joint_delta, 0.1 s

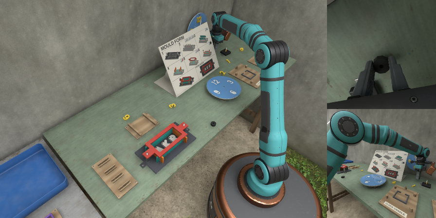R joints 28 27 76 0 77 74, 814 -408 30, 0 0 -100, 98 -21 0, 25. Camera 16 838 910, 50 -48 -72, -68 -73 1

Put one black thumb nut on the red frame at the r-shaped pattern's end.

R522458532499501389491
